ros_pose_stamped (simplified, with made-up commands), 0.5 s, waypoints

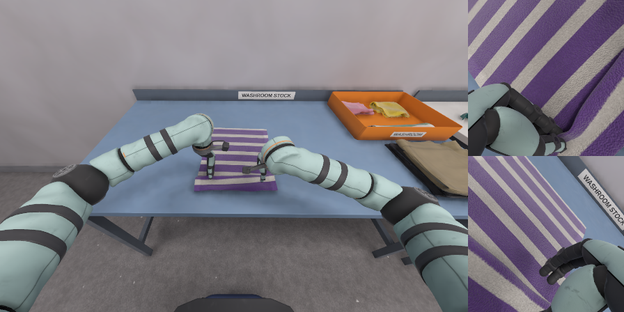R 529 -96 854, -5 1 -100, 100 -2 -5, 46, tips 12 10 104, 18 69 105, 3 69 105. L 537 87 830, -55 1 -84, -84 2 55, 0, tips 14 -30 105, 18 -43 106, 3 -41 105. Base. Head 0 34. Camera 192 0 1295, 69 0 -73, 0 -100 0
right_pose: {position: {x: 0.5290, y: -0.0962, z: 0.8542}, orientation: {x: -0.713, y: -0.700, z: 0.014, w: 0.018}}
right_gripper: {position: 0.0461}
right_thumb: {thumb_x: 0.0125, thumb_y: 0.0100, thumb_z: 0.1043}
right_index: {index_x: 0.0179, index_y: 0.0687, index_z: 0.1052}
right_middle: {middle_x: 0.0035, middle_y: 0.0688, middle_z: 0.1053}
left_pose: {position: {x: 0.5368, y: 0.0868, z: 0.8298}, orientation: {x: 0.669, y: -0.686, z: -0.205, w: 0.199}}
left_gripper: {position: 0.0000}
left_thumb: {thumb_x: 0.0142, thumb_y: -0.0303, thumb_z: 0.1051}
left_index: {index_x: 0.0182, index_y: -0.0431, index_z: 0.1058}
left_middle: {middle_x: 0.0033, middle_y: -0.0407, middle_z: 0.1051}
base: {forward: 0.0000, left: 0.0000, turn_left: 0.000}
head: {pan: 0.000, tilt: 0.599}

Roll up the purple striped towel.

right_pose: {position: {x: 0.5041, y: -0.0961, z: 0.8618}, orientation: {x: -0.709, y: -0.696, z: -0.080, w: -0.084}}
right_gripper: {position: 0.0465}
right_thumb: {thumb_x: 0.0127, thumb_y: 0.0097, thumb_z: 0.1045}
right_index: {index_x: 0.0177, index_y: 0.0692, index_z: 0.1053}
right_middle: {middle_x: 0.0039, middle_y: 0.0685, middle_z: 0.1048}
left_pose: {position: {x: 0.5370, y: 0.0868, z: 0.8298}, orientation: {x: 0.669, y: -0.686, z: -0.205, w: 0.200}}
left_thumb: {thumb_x: 0.0190, thumb_y: -0.0701, thumb_z: 0.0804}
left_index: {index_x: 0.0139, index_y: -0.0151, index_z: 0.0888}
left_middle: {middle_x: 0.0048, middle_y: -0.0281, middle_z: 0.0970}
base: {forward: 0.0003, left: 0.0000, turn_left: 0.000}
head: {pan: 0.000, tilt: 0.597}
